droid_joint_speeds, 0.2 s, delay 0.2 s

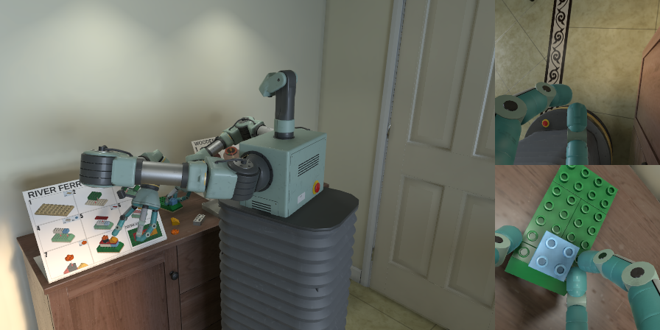R joints 92 23 -115 97 -149 73 -20, 623 -97 45, 56 -1 -83, 1 -100 2, 35, tips 0 -59 145, 9 4 147, -7 3 145. L joints 106 51 -114 131 -139 138 43, 337 350 147, -17 52 -84, 95 31 0, 56, tips 0 84 146, 12 -7 147, -9 -5 147. Torso joints 336. Base. Camera -526 1017 728, 53 -79 -32, -83 -56 1

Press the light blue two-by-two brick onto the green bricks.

[0.00, 0.00, 0.00, 0.00, 0.00, 0.00, 0.00, 0.72, 0.000, 0.018, 0.002, 0.000, 0.000, 0.000, -0.026, 0.019, 0.013, 0.00, 0.00, 0.00, 0.00, 0.00, 0.00, 0.00, 0.60, 0.000, 0.000, 0.000, 0.000, 0.000, 0.000, 0.000, 0.000, 0.000, 0.000, 0.000, 0.000, 0.00]
